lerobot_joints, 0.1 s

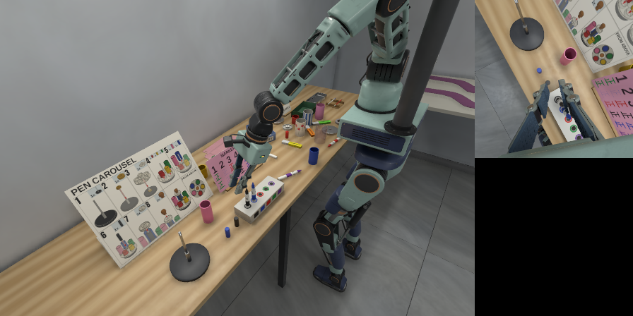R joints -95 44 -30 101 28 22 -26, 257 554 952, 26 27 -93, 95 -26 19, 23. Torso joints 432. Base. Camera -157 963 1491, 56 -57 -60, -75 -65 -8
{"j1.pos": -94.8, "j2.pos": 44.0, "j3.pos": -30.4, "j4.pos": 101.2, "j5.pos": 28.1, "j6.pos": 21.5, "j7.pos": -25.9, "grip.pos": 17, "t1.pos": 432.4, "forward.pos": 0.0, "left.pos": 0.0, "turn_left.pos": 0.0}

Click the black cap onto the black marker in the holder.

{"j1.pos": -89.1, "j2.pos": 50.5, "j3.pos": -27.1, "j4.pos": 88.6, "j5.pos": 25.6, "j6.pos": 33.2, "j7.pos": -29.8, "grip.pos": 17, "t1.pos": 432.4, "forward.pos": 0.1, "left.pos": 0.0, "turn_left.pos": 0.0}
